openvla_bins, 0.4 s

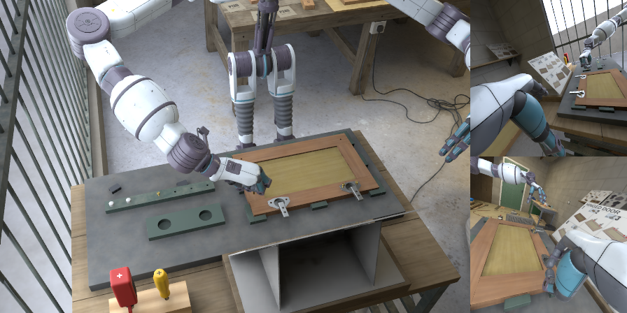R 57 98 1270, 32 54 78, 91 4 -40, 0, tips 24 45 133, 28 68 135, 9 54 85. L 628 -31 1256, -42 68 61, 59 -30 75, 119, tips 21 14 152, 30 -130 154, 6 -130 154. Base. Camera 1078, 0 -69 -72

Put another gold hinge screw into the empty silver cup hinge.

153 129 127 169 157 149 0 128 128 128 128 128 128 128 128 128 128 128 128 128 128 128 255 128 128 128 128 128 128 128 128 128 128 128 128
